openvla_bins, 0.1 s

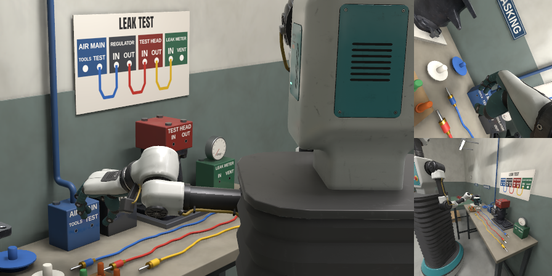R -237 167 1454, -22 72 65, -92 -39 11, 32, tips 15 23 124, 24 70 126, 6 71 125, -10 40 66, -22 39 60. Base. Camera 1411, 1 -97 -22

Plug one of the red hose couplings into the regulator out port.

134 134 130 107 146 131 86 128 128 128 128 128 128 128 128 128 128 128 128 128 128 128 128 128 128
